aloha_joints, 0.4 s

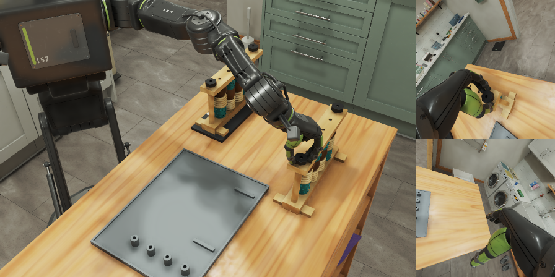R joints 91 33 -55 87 -121 100 -138, 580 -180 341, 0 0 -100, 100 0 0, 96, tips 15 -12 123, 21 106 124, 4 106 125, -13 107 122, -28 104 102. L joints 99 31 -112 33 72 -87 92, 633 490 181, 0 0 -100, -1 -100 0, 27, tips 15 -25 124, 24 -66 125, 7 -67 125, -10 -41 66, -21 -39 59. Torso joints 455. Base. Camera 1302 27 938, -71 24 -66, 34 94 -2
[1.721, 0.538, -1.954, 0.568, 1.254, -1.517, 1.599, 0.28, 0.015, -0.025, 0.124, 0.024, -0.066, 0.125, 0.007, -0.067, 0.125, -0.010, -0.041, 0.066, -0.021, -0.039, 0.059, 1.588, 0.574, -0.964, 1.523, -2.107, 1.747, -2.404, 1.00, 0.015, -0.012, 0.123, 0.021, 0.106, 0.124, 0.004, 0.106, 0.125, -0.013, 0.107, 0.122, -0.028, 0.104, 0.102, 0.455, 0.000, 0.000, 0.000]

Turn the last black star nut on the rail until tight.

[1.825, 0.803, -1.993, 1.012, 1.216, -1.242, 1.313, 0.11, 0.016, -0.043, 0.120, 0.023, -0.057, 0.123, 0.006, -0.058, 0.122, -0.010, -0.040, 0.060, -0.020, -0.039, 0.055, 1.590, 0.574, -0.963, 1.522, -2.106, 1.749, -2.404, 1.00, 0.015, -0.012, 0.123, 0.021, 0.106, 0.124, 0.004, 0.106, 0.125, -0.013, 0.107, 0.122, -0.028, 0.104, 0.102, 0.454, 0.000, 0.000, 0.000]
